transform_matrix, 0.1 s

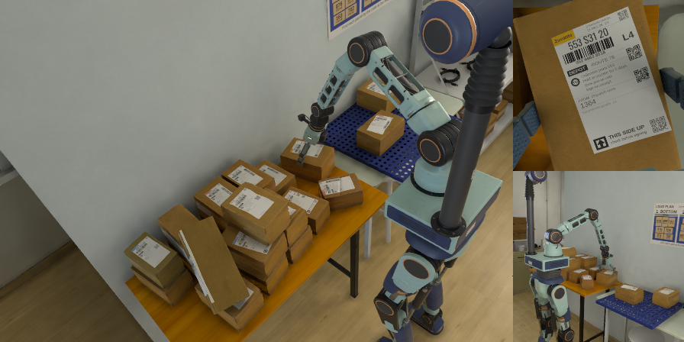R 615 -43 833, 30 8 -95, 25 -97 0, 138. Base. Camera -325 888 2027, 60 -41 -68, -68 -72 -16
matrix: 0.921 0.247 0.301 0.615 0.235 -0.969 0.076 -0.043 0.310 0.001 -0.951 0.833; gripper: 0.138
base: 0.000 0.000 0.000

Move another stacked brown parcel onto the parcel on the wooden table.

matrix: 0.922 0.245 0.301 0.614 0.234 -0.969 0.074 -0.043 0.310 0.002 -0.951 0.857
